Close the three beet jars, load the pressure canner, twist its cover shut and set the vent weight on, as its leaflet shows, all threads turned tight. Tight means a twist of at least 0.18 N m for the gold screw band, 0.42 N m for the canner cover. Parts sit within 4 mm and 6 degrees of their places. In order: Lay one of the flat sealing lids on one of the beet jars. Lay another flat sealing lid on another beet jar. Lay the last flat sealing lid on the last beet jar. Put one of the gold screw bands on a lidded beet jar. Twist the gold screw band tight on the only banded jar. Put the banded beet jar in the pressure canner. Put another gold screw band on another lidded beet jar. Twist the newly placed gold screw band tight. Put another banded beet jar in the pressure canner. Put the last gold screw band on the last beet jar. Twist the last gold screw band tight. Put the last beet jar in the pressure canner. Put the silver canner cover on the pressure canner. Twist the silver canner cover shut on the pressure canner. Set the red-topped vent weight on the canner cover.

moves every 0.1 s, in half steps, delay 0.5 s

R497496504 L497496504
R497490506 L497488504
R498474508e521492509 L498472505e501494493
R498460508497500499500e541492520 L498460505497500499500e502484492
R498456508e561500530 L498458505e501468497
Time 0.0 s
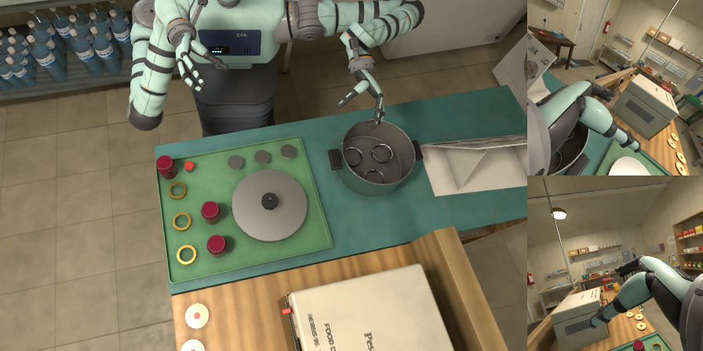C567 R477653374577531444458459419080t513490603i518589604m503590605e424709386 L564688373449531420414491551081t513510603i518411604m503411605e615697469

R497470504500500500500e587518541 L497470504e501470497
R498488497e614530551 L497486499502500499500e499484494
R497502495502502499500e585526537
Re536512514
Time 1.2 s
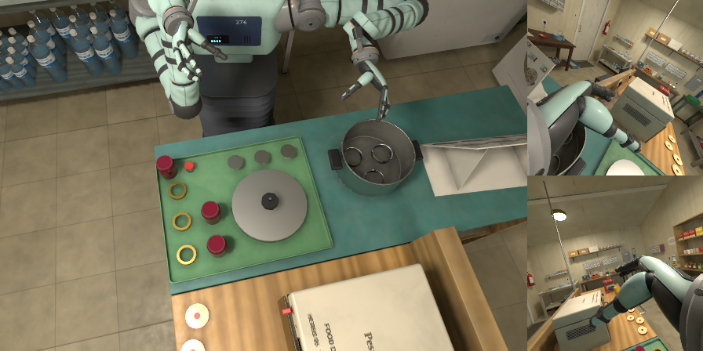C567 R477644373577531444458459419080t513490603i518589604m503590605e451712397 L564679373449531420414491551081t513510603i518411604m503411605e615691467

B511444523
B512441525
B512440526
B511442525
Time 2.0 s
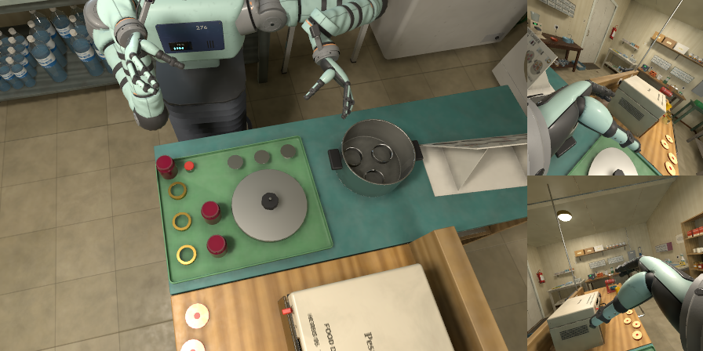C567 R454644365582530452466459415080t513490603i518589604m503590605e428712387 L541679374458531415410492542081t513510603i518411604m503411605e586690472

B502489505
hold
hold
hold
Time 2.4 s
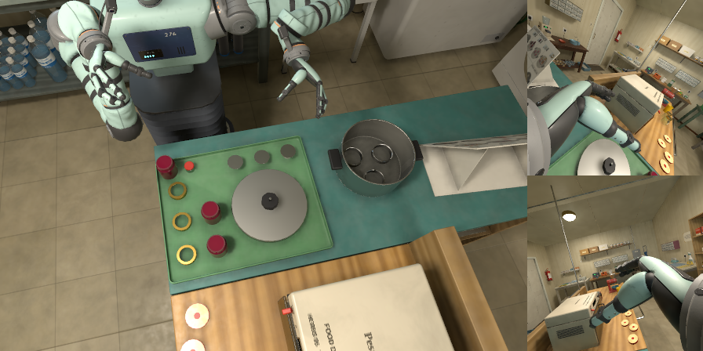C567 R439644359585530458471459413080t513490603i518589604m503590605e412712379 L525679373464531412407492536081t513510603i518411604m503411605e563691475

hold
hold
hold
hold
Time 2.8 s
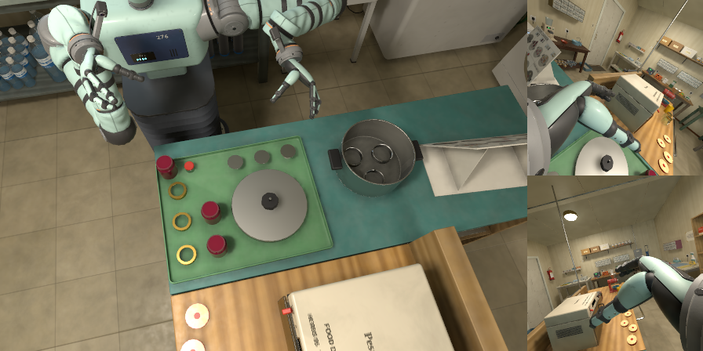C567 R438644358586531459473459413080t513490603i518589604m503590605e408712376 L523679373465531412406491534081t513510603i518411604m503411605e557692475

hold
hold
hold
R494500497
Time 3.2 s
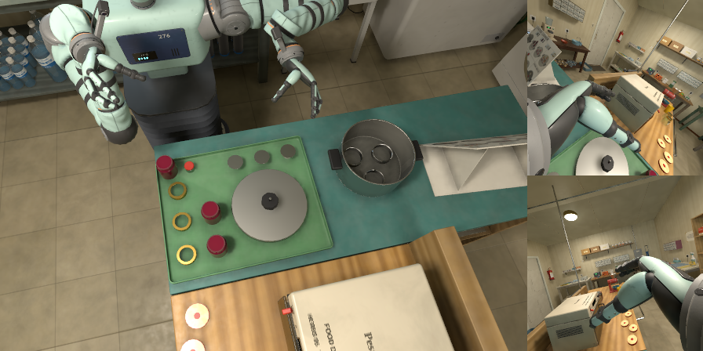C567 R438644357586530459473459413080t513490603i518589604m503590605e408712376 L523679373465531412406491534081t513510603i518411604m503411605e557691475

R492512486498496505500
R491528471498490513500
R487546457497484520500e429540476
R479568446498478524500e398552474
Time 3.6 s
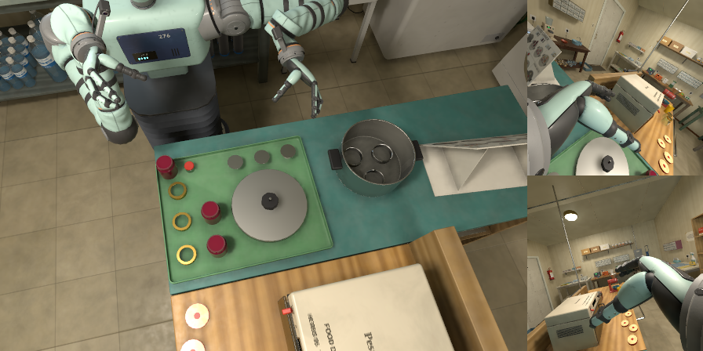C567 R439644358586531459473459413080t513490603i518589604m503590605e408712376 L524679373465531412406491534081t513510603i518411604m503411605e557691475

R467588441499472526500e371564483
R450604443501468527500e349568497
R431614454502464524500e328566516
R413616468503462517500e314558540
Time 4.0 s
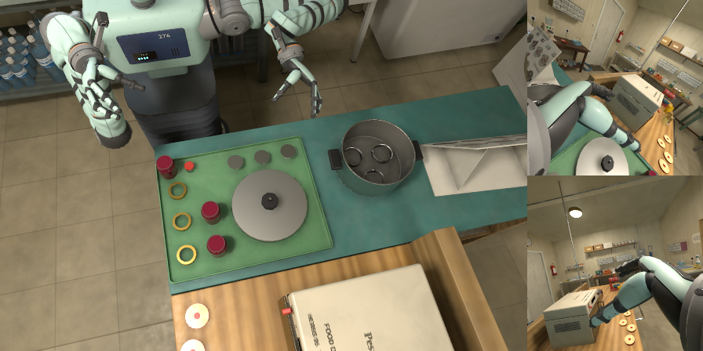C567 R438649353586536463480457412080t513490603i518589604m503590605e403715374 L524679373465531412407491534081t513510603i518411604m503411605e557691475

R401610482505464509500e307542565
R398604498512470498500e312522590
R407606511526480485500e327504609
R417604515540490477500e352486616
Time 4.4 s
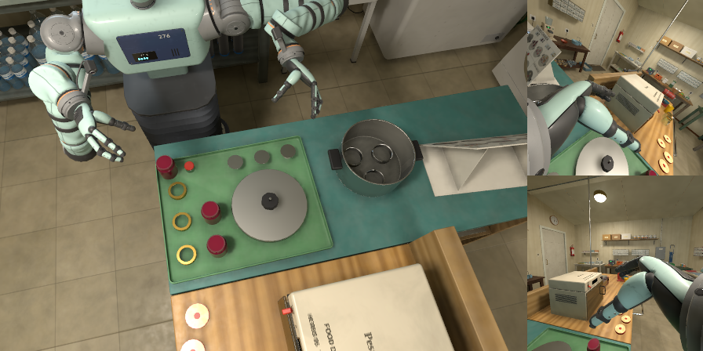C567 R432668342583551477504454411080t513490603i518589604m503590605e376728371 L524679373465531412407491534081t513510603i518411604m503411605e557691475

R420594513544502476500e378468610
R421582506541512475500e400452600
R427570500536518478500e423444583
R433558494531522485500e443444562
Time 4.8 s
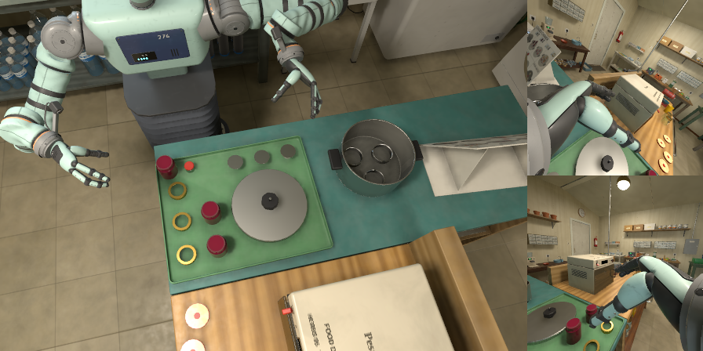C567 R409696338583556504531461413080t513490603i518589604m503590605e335738384 L523679373465531412407491535081t513510603i518411604m503411605e557692475

R444546495525522491500e461452545
R459532496517518493500e474464531
R477518499508510498500e485478518
R492506502503504501500e494490506
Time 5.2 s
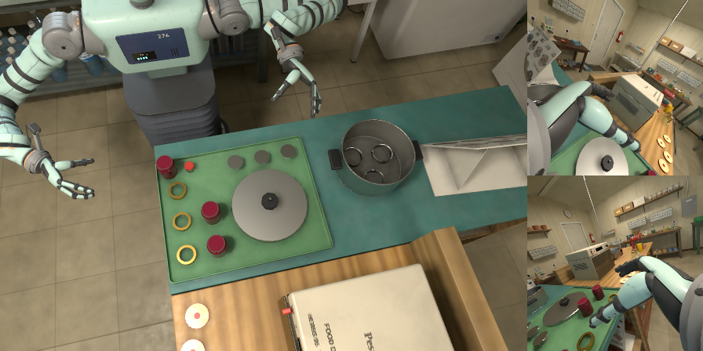C567 R392716340592536515522484404080t513490603i518589604m503590605e306732408 L523679373465531412407491534081t513510603i518411604m503411605e557691475

Re498496501
hold
hold
hold
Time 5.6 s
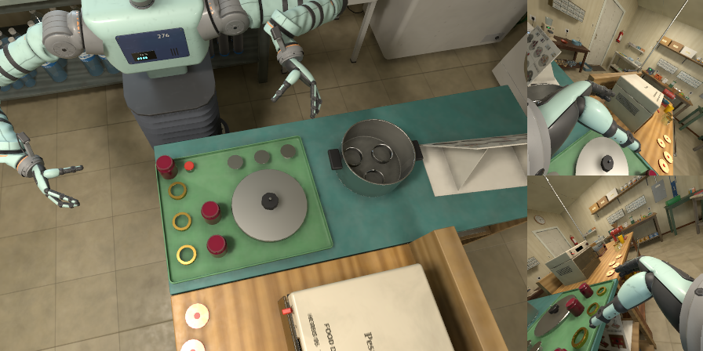C567 R381725339596527506507499400080t513490603i518589604m503590605e297721419 L523679373465531412407491534081t513510603i518411604m503411605e557691475

hold
R499494503
hold
R499496503
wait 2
L499498503
